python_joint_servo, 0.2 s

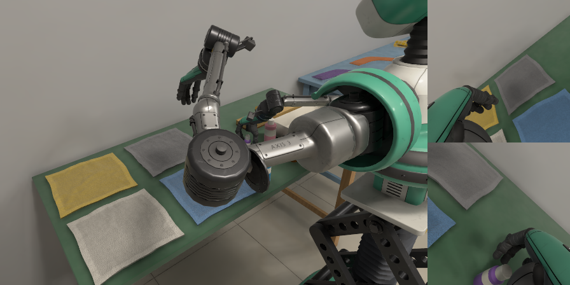R joints 55 19 -68 92 21 -77 60, 532 17 56, 0 0 -100, 100 8 0, 50, tips 15 14 125, 23 79 126, 7 79 125, -10 40 66, -21 39 59. L joints 84 84 -55 129 78 -83 44, 427 289 331, 0 0 -100, -100 0 0, 96, tips 15 12 123, 21 -106 124, 4 -106 125, -13 -107 122, -28 -104 102. Torso joints 284. Base. Camera -214 737 694, 68 -51 -53, -62 -79 -4
right.servo_j([0.955, 0.327, -1.181, 1.602, 0.363, -1.346, 1.050])
right.gripper.move(0.050)
right.move_thumb(0.015, 0.014, 0.125)
right.move_index(0.023, 0.079, 0.126)
right.move_middle(0.007, 0.079, 0.125)
right.move_ring(-0.010, 0.040, 0.066)
right.move_little(-0.021, 0.039, 0.059)
left.servo_j([1.462, 1.461, -0.961, 2.246, 1.362, -1.449, 0.768])
left.gripper.move(0.096)
left.move_thumb(0.015, 0.012, 0.123)
left.move_index(0.021, -0.106, 0.124)
left.move_middle(0.004, -0.106, 0.125)
left.move_ring(-0.013, -0.107, 0.122)
left.move_little(-0.028, -0.104, 0.102)
torso.move(0.284)
base.move(0.000, 0.000, 0.000)

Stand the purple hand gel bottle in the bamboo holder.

right.servo_j([0.954, 0.330, -1.181, 1.604, 0.363, -1.346, 1.051])
right.gripper.move(0.038)
right.move_thumb(0.015, 0.021, 0.125)
right.move_index(0.023, 0.074, 0.126)
right.move_middle(0.007, 0.074, 0.125)
right.move_ring(-0.010, 0.040, 0.065)
